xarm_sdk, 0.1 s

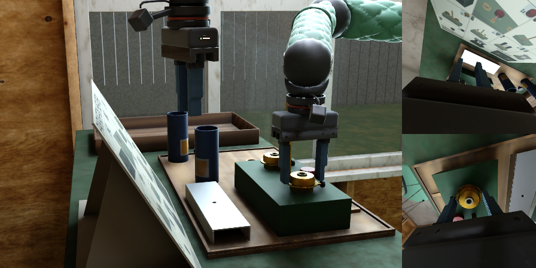R 670 365 98, 0 1 -100, 90 44 0, 60. L 851 512 252, 0 0 -100, 61 -79 0, 29. Camera 690 1215 388, 19 -95 -24, -98 -20 -1
right.set_servo_cartesian([669.6, 365.4, 98.3, 179.9, -0.6, 116.0])
right.set_gripper_position(465)
left.set_servo_cartesian([851.5, 511.8, 251.7, 179.8, 0.2, 37.6])
left.set_gripper_position(227)

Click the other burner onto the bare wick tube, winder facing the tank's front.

right.set_servo_cartesian([669.0, 365.2, 98.9, 180.0, -0.4, 115.9])
right.set_gripper_position(489)
left.set_servo_cartesian([851.4, 511.4, 251.8, 179.8, 0.2, 37.6])
